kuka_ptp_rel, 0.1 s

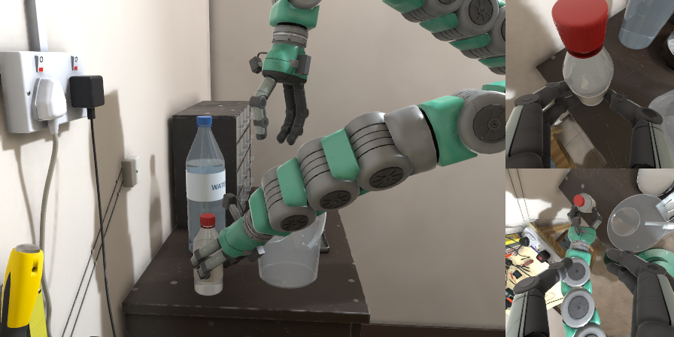R joints -19 22 7 -1 1 35 146, 831 -71 311, 17 14 -97, -75 -63 -22, 50, tips 0 -34 145, 12 33 147, -12 33 147. L joints -4 27 -4 7 44 14 18, 938 -96 59, 45 -55 -70, -82 -56 -10, 38, tips 0 28 145, 12 -31 146, -12 -22 145. Camera 973 695 435, -13 -96 -23, -99 13 0

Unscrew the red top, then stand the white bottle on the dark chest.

R: PTP_REL {A1 0.16, A2 0.06, A3 -0.11, A4 -0.10, A5 0.13, A6 0.10, A7 1.05}
R: GRIP(50.0)
L: GRIP(23.1)
